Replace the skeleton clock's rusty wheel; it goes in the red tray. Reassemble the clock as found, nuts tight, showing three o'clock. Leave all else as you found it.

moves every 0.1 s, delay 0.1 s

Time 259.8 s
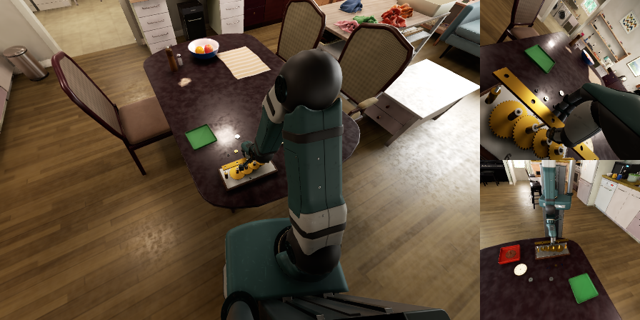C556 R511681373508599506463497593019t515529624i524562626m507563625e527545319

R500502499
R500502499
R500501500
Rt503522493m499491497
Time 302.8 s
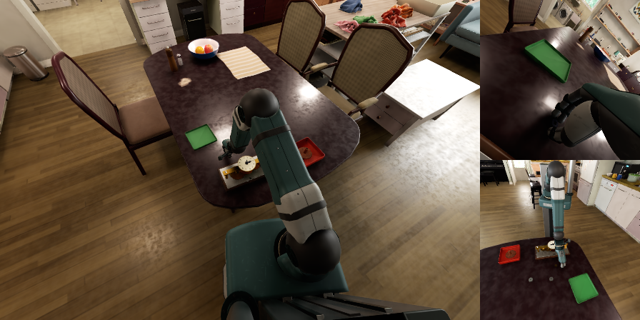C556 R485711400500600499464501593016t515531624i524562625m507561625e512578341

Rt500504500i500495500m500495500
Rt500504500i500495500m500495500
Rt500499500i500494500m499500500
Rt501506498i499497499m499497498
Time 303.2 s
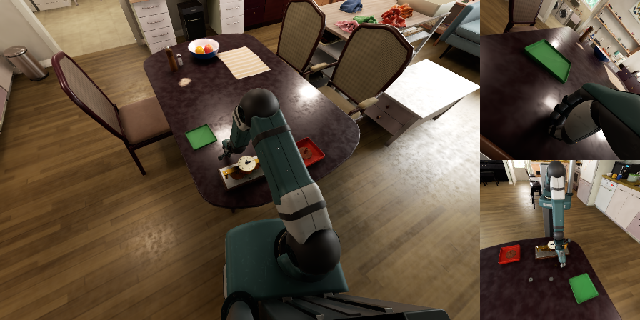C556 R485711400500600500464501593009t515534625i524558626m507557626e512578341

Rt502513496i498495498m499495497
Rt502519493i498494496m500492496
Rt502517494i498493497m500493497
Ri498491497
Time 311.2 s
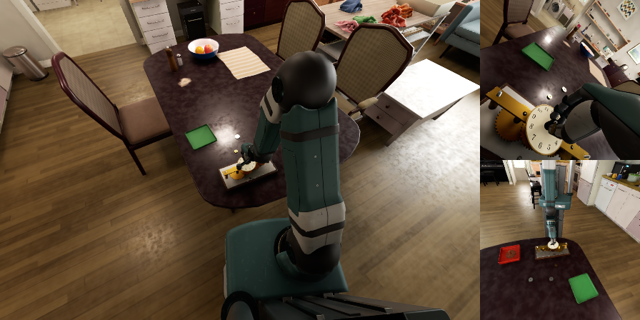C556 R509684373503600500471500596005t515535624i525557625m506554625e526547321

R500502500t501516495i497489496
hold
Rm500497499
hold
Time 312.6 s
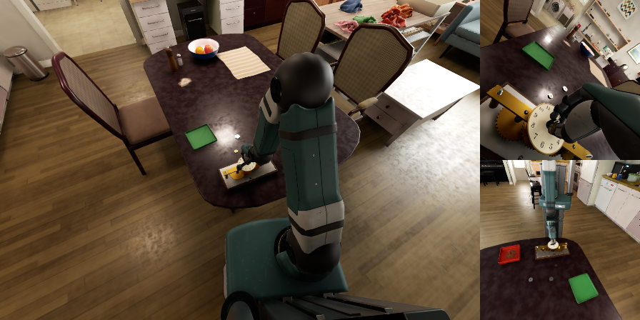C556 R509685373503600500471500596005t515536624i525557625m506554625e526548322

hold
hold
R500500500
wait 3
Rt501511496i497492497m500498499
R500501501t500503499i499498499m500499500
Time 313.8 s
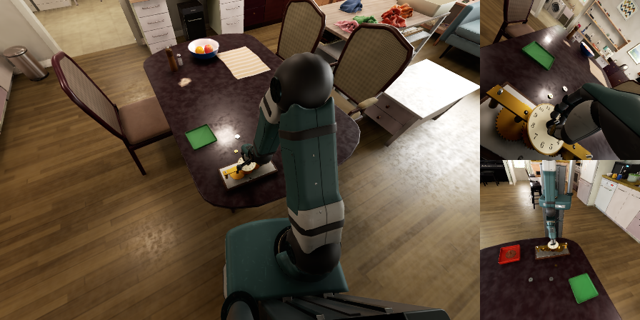C556 R509686373503600501471500596010t515533624i525559626m506557625e526548322

Ri500506500
R500500500t500498500i499502500m500504500
R500498500
R500492500t500501500m500499500
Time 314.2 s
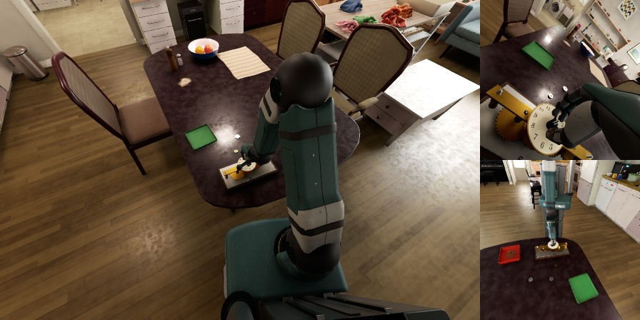C556 R509686373503600501471500596023t515528624i524566626m506566625e526548323

R500485500
R500482500
R500483500
R500490500
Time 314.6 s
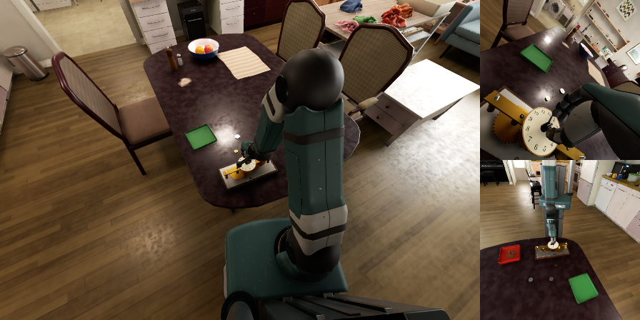C556 R509679373503600501471500596022t515528624i524565626m506565625e527544318

hold
hold
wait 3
Rt500495501i500507502m500496497
Rt499482502i497521502m499484484
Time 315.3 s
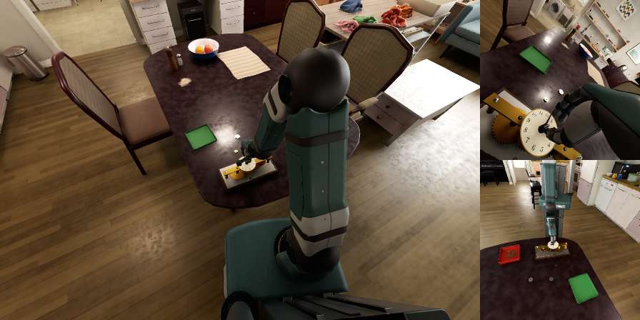C556 R509678373503600501471500596022t515528624i524565626m506565625e528543316

Rt500469501i496532500m499480468
Rt500466498i493532497m500486462
Rt500476496i494521496m501496470
Rm501498485
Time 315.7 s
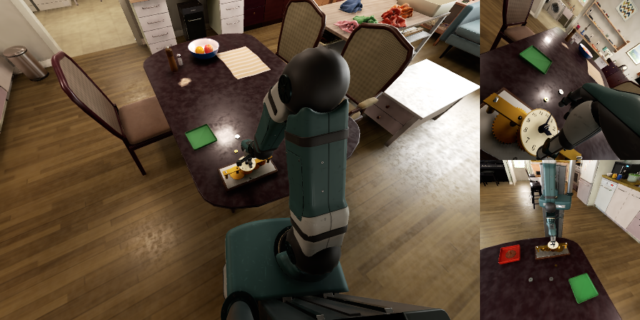C556 R509678373503600501471500596062t515496625i518600626m505544587e528543316

Rm501498493
Rm500499495
hold
hold
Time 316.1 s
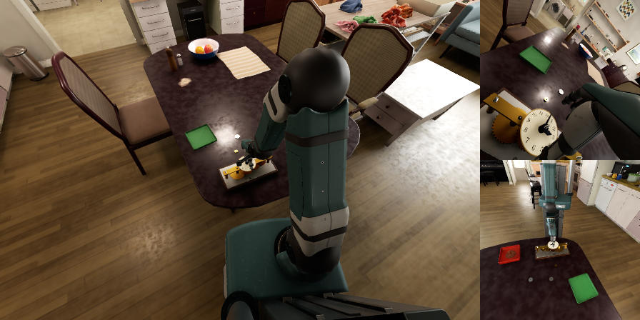C556 R509678373503600501471500596072t515488623i516606624m506543575e528543316

hold
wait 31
R500492502t500506502i499493502
R499486506t500517502i499483502
R495489516i500484501
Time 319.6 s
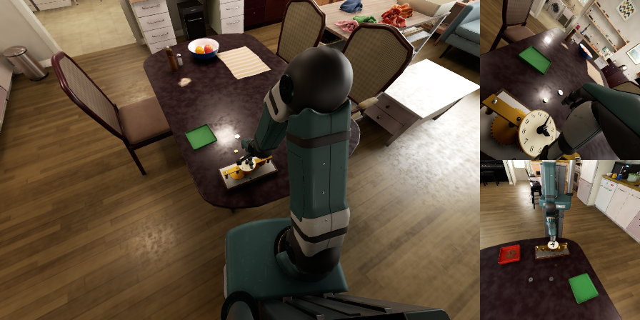C556 R509676373503600500471500596067t515491624i515602625m506543574e528542315

R491497528500501501500i500489500
R489510536t500507499i500490499
R488521539500501501500t500509499i500488500
R488529539500501501500t500510500i500488500
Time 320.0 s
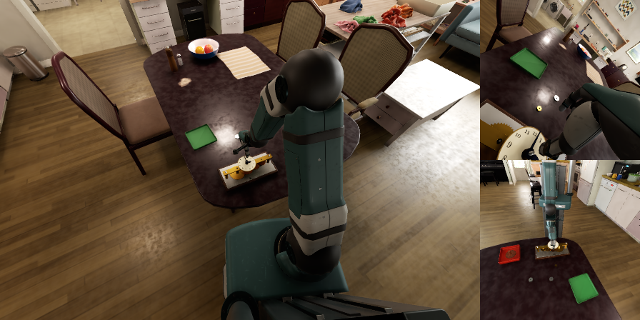C556 R505677386502600500472500596042t515507625i515584625m506543574e527544318

R489534538t500511500i500488500
R490537534501501501500t500510500i500495500
R492537529t500509500i500495500
R494534522501501501500t501501499i501495499
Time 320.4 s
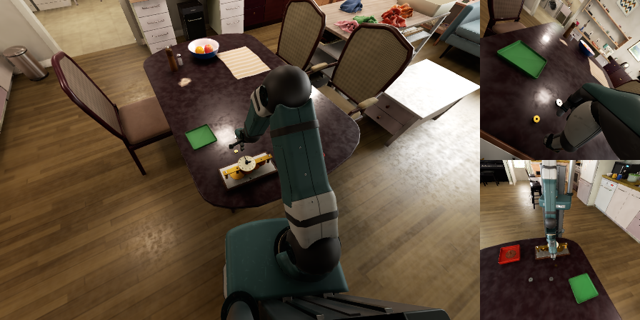C556 R501692401501600500474500596023t515520624i515572625m506543574e523559333

R496531515t500502500i500497500
R497526509t500504499i500496499
R498520505t501511498i501491498m500500497
R500511502t500501500i500499500m500501500
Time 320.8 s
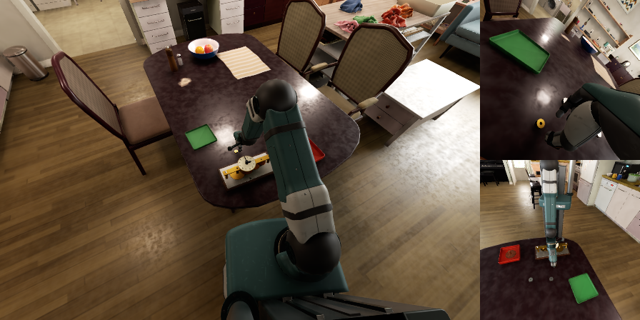C556 R499704407500600500474500597017t515524624i516568625m506543574e521572341

Rt500505499i500495499m500500499
R500500499t500496501i499505501m500500502
Rt500497501i499504501
R500500500
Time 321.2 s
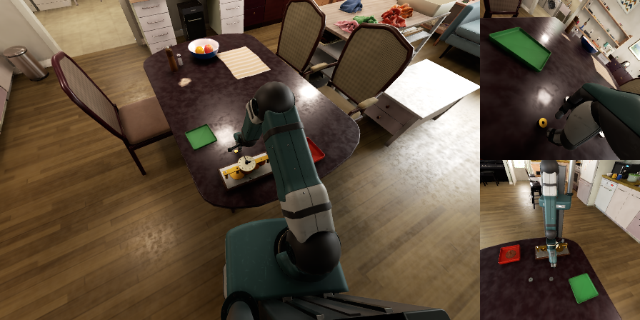C556 R499706407500600500474500597013t515527624i516566625m506543573e520575342

hold
R498503499i500501500
R493508496500499500500
R490511496500498500500
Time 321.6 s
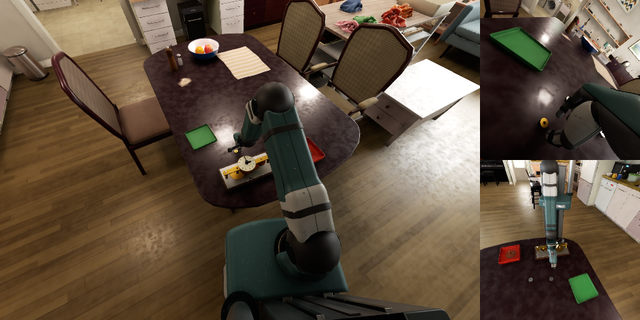C556 R498707407500600500474500597017t515524624i515569625m506543574e520575343

R492511497500498500500
R496508498
hold
hold
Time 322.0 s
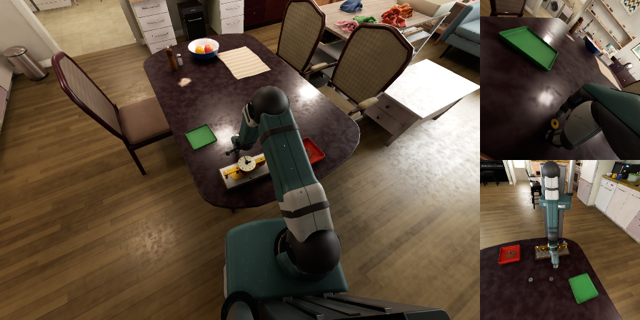C556 R496711406500600500472500596018t515524624i515569625m506543574e518578343

R500500500
hold
Rt500505500i500495500
hold
Rt500505500i500495500
Rt500505500i500495500
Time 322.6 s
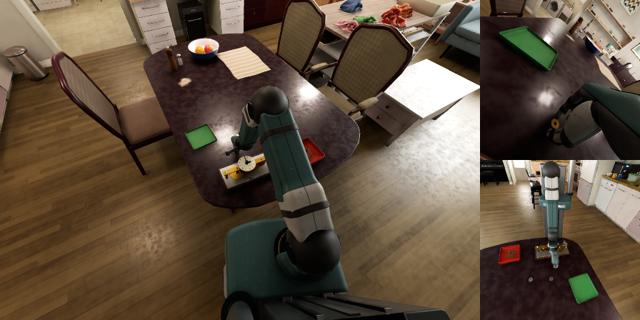C556 R496711406500600500472500596012t515528624i515565625m506543574e518578344

Rt500504500i500495500
Rt500504500i500495500
Rt500504500i501495500
Rt500503499i500497499
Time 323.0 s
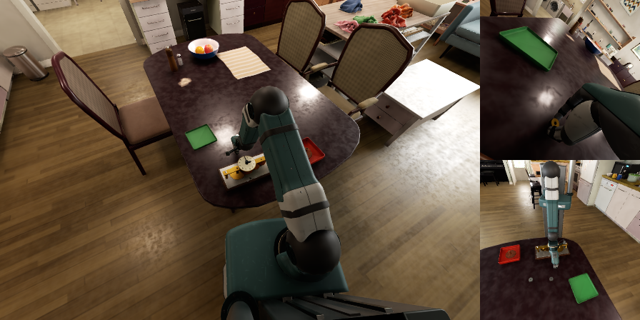C556 R496711406500600500472500596006t515532625i515561626m506543574e518578344

Rt500507498i501493498m500500498
Rt501510496i502490496m500500497
Rm500500497
Rt501511497i502489497m500500497
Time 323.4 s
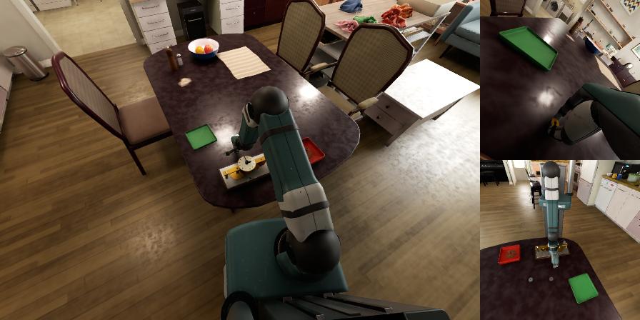C556 R496711406500600500472500596004t516533624i516560625m506543572e518578344

Ri501490497m500500497
R500499500m500500497
R500494500
R501488499m500500497
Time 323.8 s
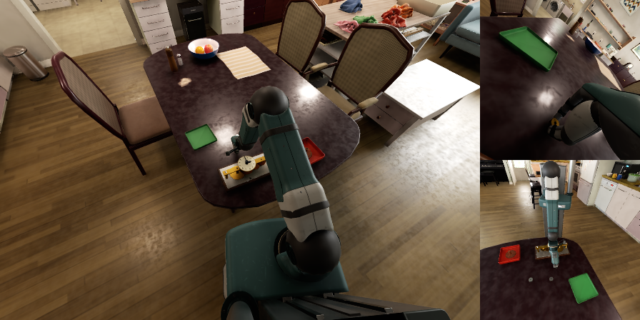C556 R496710406500600500472500596004t516533624i516560626m506544569e518578344

R502481497
R503474494
R504468489m500500497
R507464483
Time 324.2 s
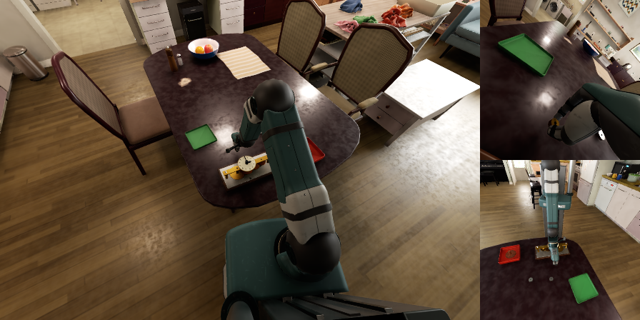C556 R496701404500600501472499596004t516533624i516560626m506544566e519571340

R509463478
R511462474499501500500m500501498
R513464470
R514467467500501500500
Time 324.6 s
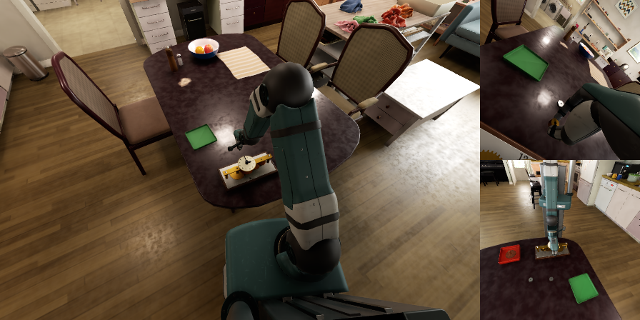C556 R500685394500600500473499596004t516533624i516560626m506544563e522556330

R514473466
R514480466499501500500
R513489470
R511498475
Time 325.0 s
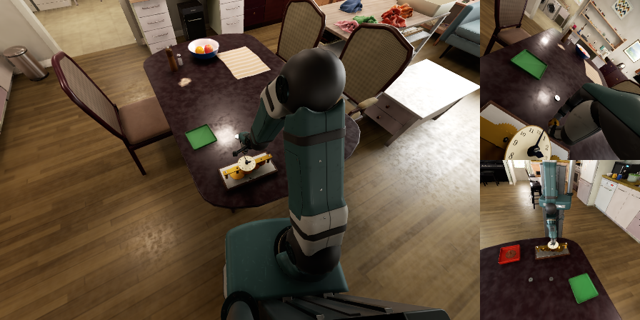C556 R506675379500600501474499597004t516533624i516560626m506545563e527544317

R508506482
R504511491500501500500
R502510497
hold
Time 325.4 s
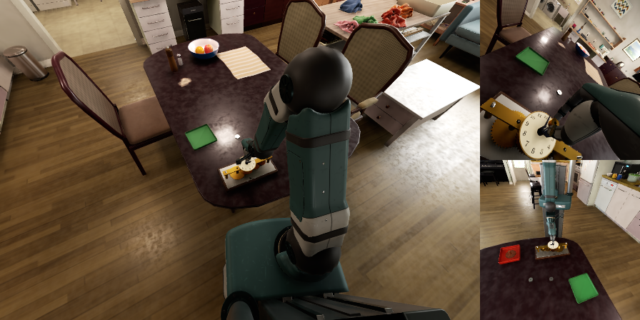C556 R509677373500600501475499597004t516533624i516560626m506545563e528542315

R500501500
R500500500
hold
R500502500
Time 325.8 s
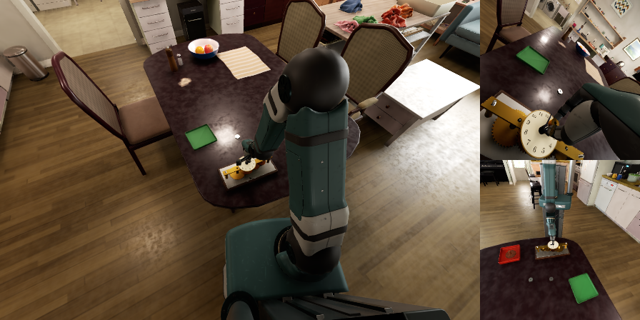C556 R509678373500600500475499597004t516533624i516560626m506545563e528543316

R500504500500499499500
R499505500
R499504500
R500505500
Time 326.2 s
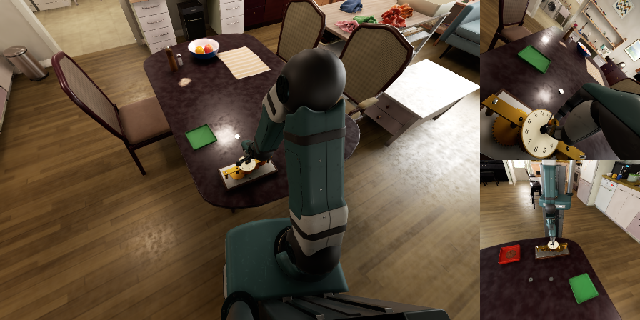C556 R509680373500600500474500597004t516533624i516560626m506545563e527544317

R500507500
R500506500
hold
hold
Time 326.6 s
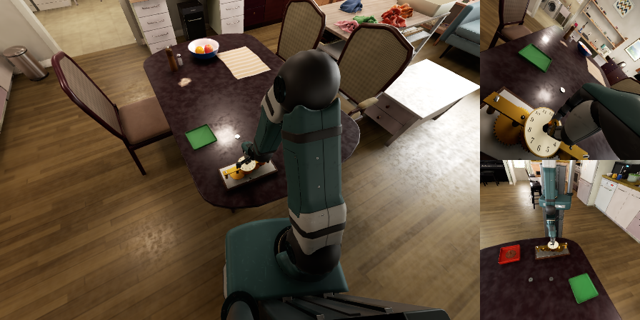C556 R509682373500600500474500597005t515533624i516559625m506545563e527546319

hold
Rt501506499i501495499
Rt500501500i500501500
R500500500t500498500i500502500
Rt500496500i499504500
Rt500492500i499509500m500500502
Rm500497504
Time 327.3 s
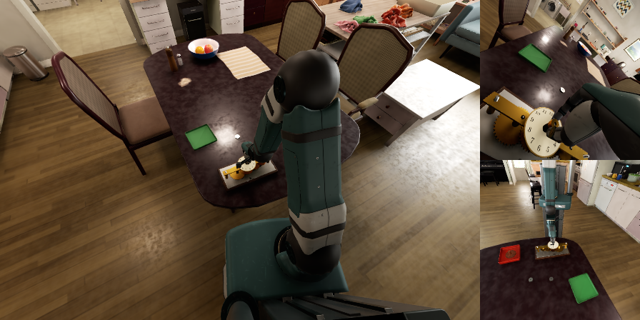C556 R509682373500600500474500597010t515529625i516562626m506545563e527546320

Rt500496500m500499507
Rm500500504
Rm500501506
Rm500500505
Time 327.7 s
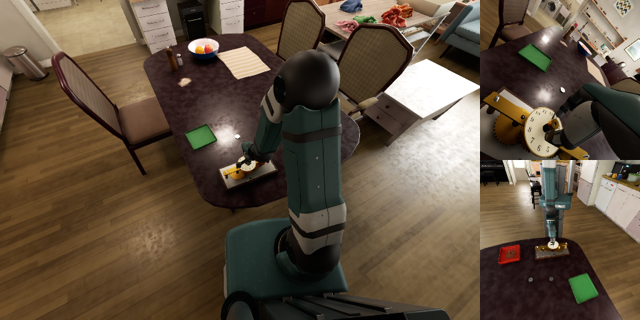C556 R509682373500600500474500597018t515524625i515570626m506543569e527546320

R503500496500501500500m500500505
R508500488500502500500
R512499483500502500500
R514499485500503500500
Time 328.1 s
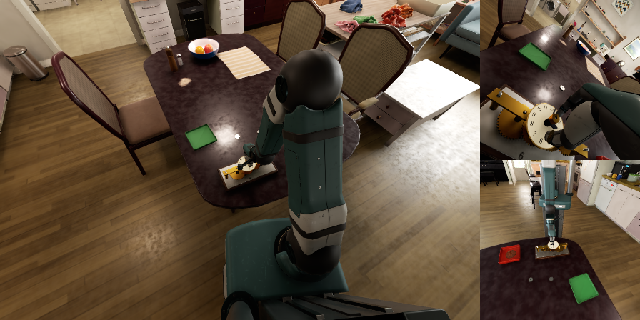C556 R511682370500600501476499597020t515524625i515573626m506543574e527545319

R512500486i500494499
R507501488i501492499
R501500492
R496500496500499500500i500499500
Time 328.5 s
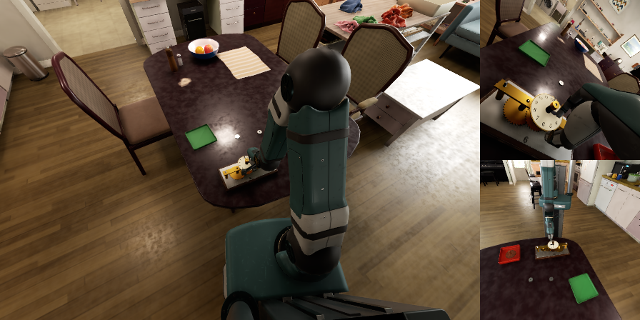C556 R515682364500600500478500598018t515524625i515569625m506543574e529544318

R490500500500497500500i500501500
R486500504500496500500
R484500508500496500500
R484500512500497500500
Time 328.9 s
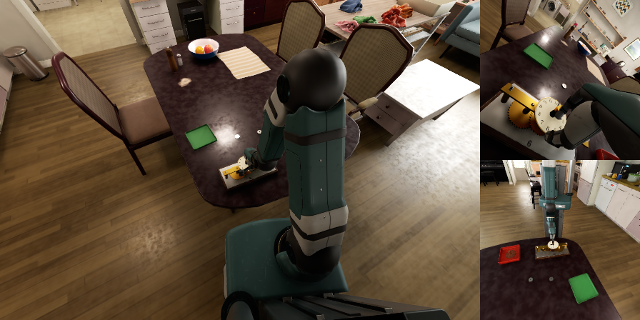C556 R510682365500600500474500597015t515524625i516564624m506543574e527544317

R486501513500498500500i499509502
R491500514i498513503
R498500510i498512502
R505500504500502500500i500502500
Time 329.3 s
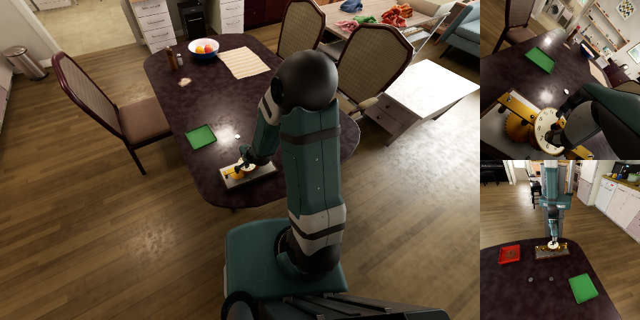C556 R506682369500600500471500596019t515524625i515571626m506543574e525545318

R510500500500503500500i500498500
R514500496500503500500
R516500492500504500500i500498500
R516500488500504500500i500496499
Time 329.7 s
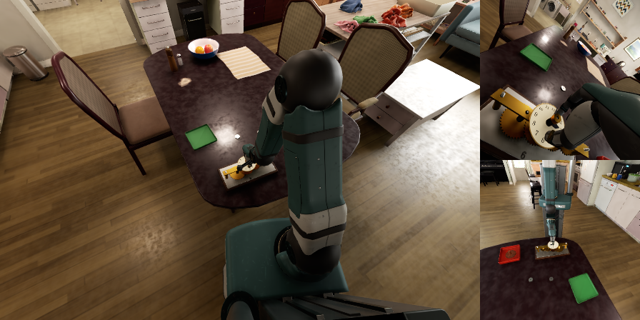C556 R511682369500600500475500597020t515524625i515574626m506543574e527545318

R513500487i500492499
R508500488i501490498
R502500492
R496500496499499500500i500500499
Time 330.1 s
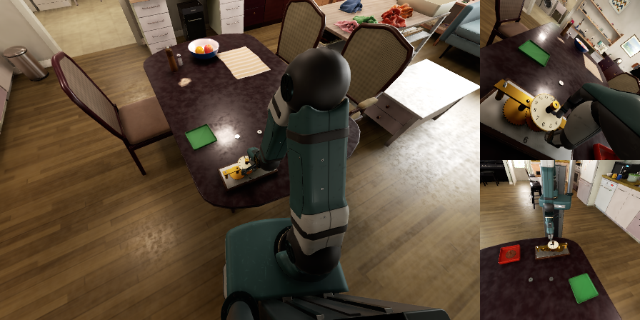C556 R515682364500600500478500598017t515524625i515568625m506543574e529544318

R490500500500497500500i500502501
R486500504500496500500
R484500508500496500500
R484501511500497500500i500505501
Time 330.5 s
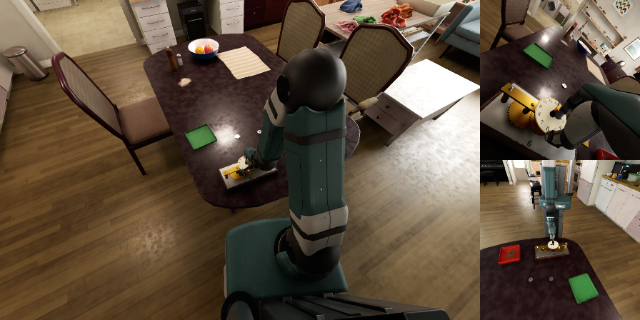C556 R511682365500600500474500597015t515524625i516563625m506543574e527544318

R486501513500498500500i499509501
R490500514i498513502
R498500510i498513502
R505500504500502500500i500503501
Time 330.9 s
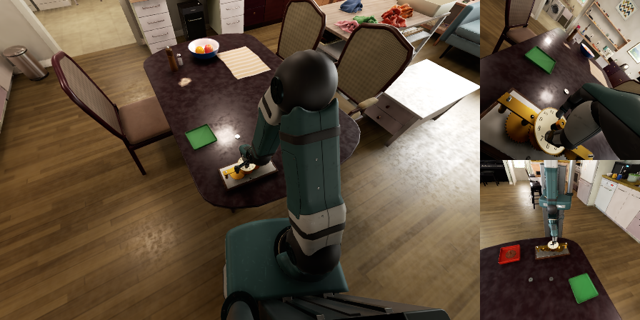C556 R506682369500600500471500596018t515524625i515570625m506543574e525545318

R510500499500503500500i500498500
R514500496500503500500
R516500493500503500500
R516500489500503500500i500496499
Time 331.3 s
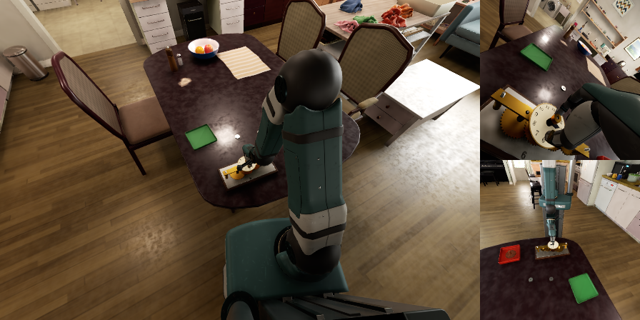C556 R511682369500600500475500597020t515524625i515574626m506543574e527545319

R513500487500503500500i501493499
R509500487i501491499
R502500491500500500500i501494499
R495500496500498500500i500499500
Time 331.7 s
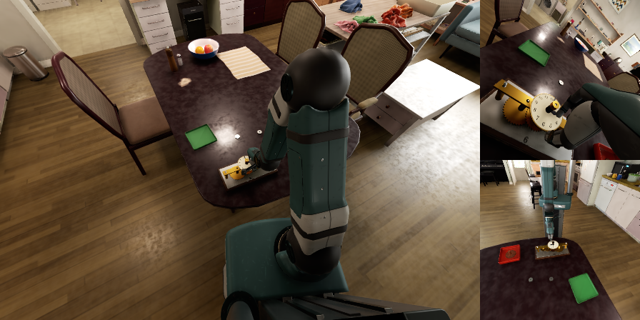C556 R515682364500600500478500598018t515524625i515568625m506543574e529544318

R490500501500497500500i500501500
R486500504500496500500
R485500508500496500500
R484500511500497500500i500505501
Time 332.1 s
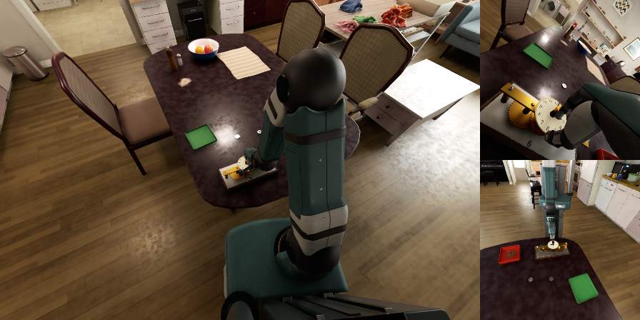C556 R510682365500600500474500597015t515524625i516563624m506543574e527544318

R486501513500498500500i499509502
R490500513i498514503
R498500510i498513502
R505500504500502500500i499503500
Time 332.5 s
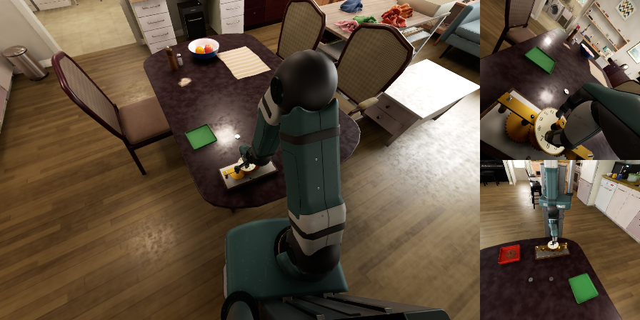C556 R506682369500600500471500596019t515524625i515571626m506543574e525545318

R510500500500503500500i500498500
R514500496500503500500i500496500
R516500492500503500500
R516500489500503500500i500496499
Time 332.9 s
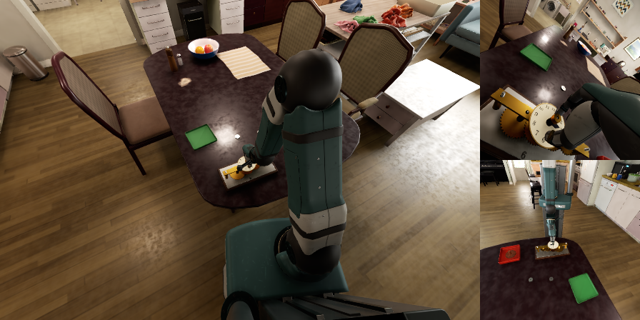C556 R511682369500600500475500597021t515524625i515574626m506543574e527545319

R513500487500503500500i501492499
R508500488i501491498
R502500492i501495499
R496500496499498500500i500499500
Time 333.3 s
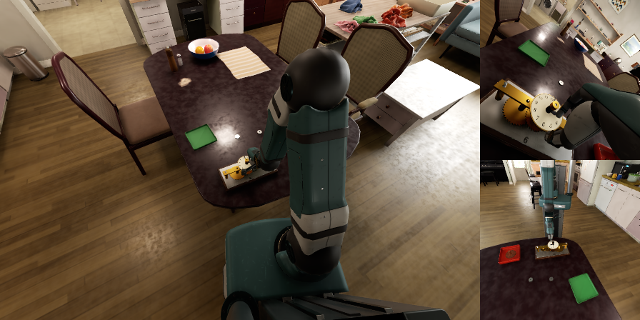C556 R515682364500600500478499598017t515524625i515568625m506543574e529544318

R490500500499497500500i500502501
R486500504500496500500
R484500508500496500500
R483500511500496500500
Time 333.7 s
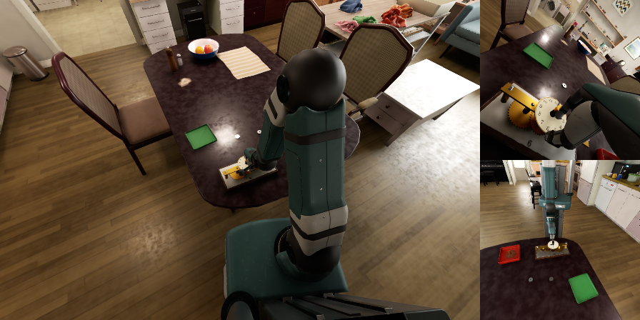C556 R511682365500600500474500597015t515524625i516564625m506543574e527544318

R486501513i499509501
R491500513i498513502
R498500510i498512502
R505500504500501500500i499503500
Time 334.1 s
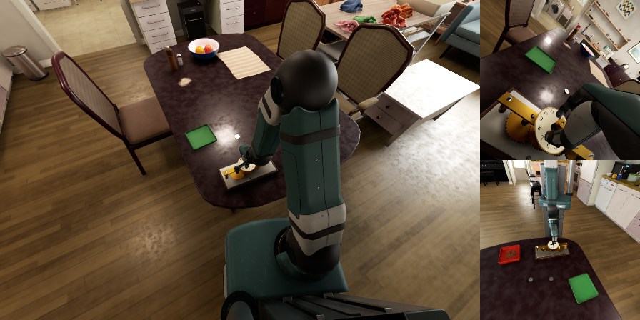C556 R506682369500600500472500596019t515524625i515571625m506543574e525545318

R506500501500502500500i500498500
R504500500
Ri500497500
hold
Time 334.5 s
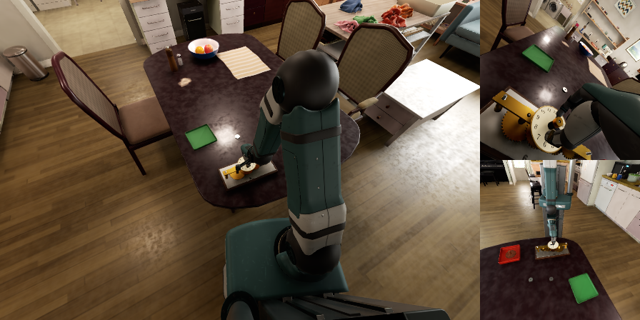C556 R508682370500600500473500596019t515524625i515571626m506543574e526545319

hold
R507500497500502500500
R514500494500503500500
R516500491500503500500
R515500488500503500500i501494499
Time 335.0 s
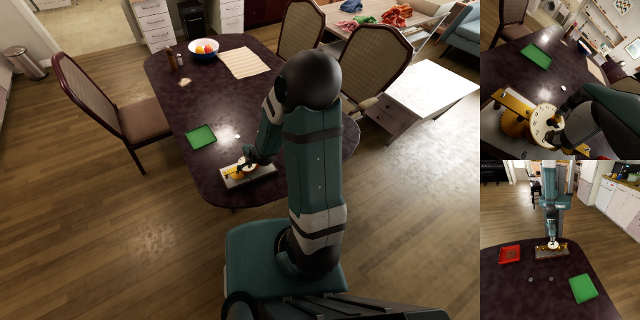C556 R511682369500600500475500597020t515524625i515574626m506543574e527545319

R511500487i501492499
R506500489i501492498
R499500494500499500500i500498500
R493500498500498500500i500501500
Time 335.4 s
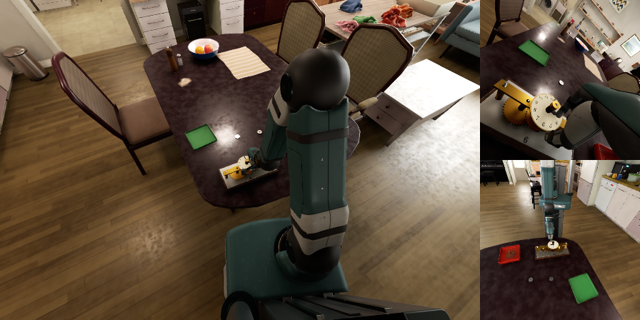C556 R515682364500600500478500598018t515524625i515568625m506543574e529544318

R488500502500497500500
R485500506500496500500
R483500510500496500500
R484501512500497500500i499507502
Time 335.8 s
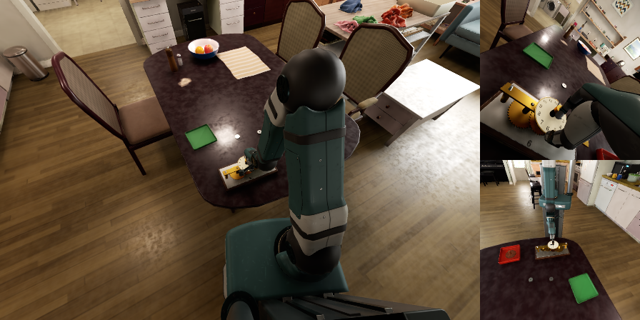C556 R511682365500600500474500597015t515524625i516563624m506543574e527544318

R488501514i499511503
R494500512i498515503
R502500507500501500500i499509501
R507499502500502500500i500501500
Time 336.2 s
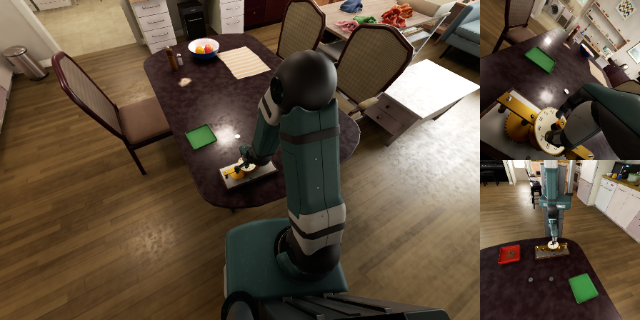C556 R506683369500600500472500596018t515524625i515570626m506543574e525545319

R512500498500503500500i500497499
R515500494500504500500
R516500491500504500500i500497500
R515500487500503500500i500494500
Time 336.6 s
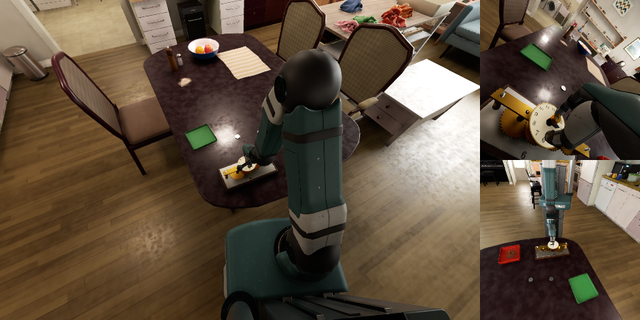C556 R511682369500600500476500597020t515524625i515574626m506543574e527545319

R511500487i501491499
R506500489i501491499
R499500494500499500500i500498499
R493500498499498500500i500501500
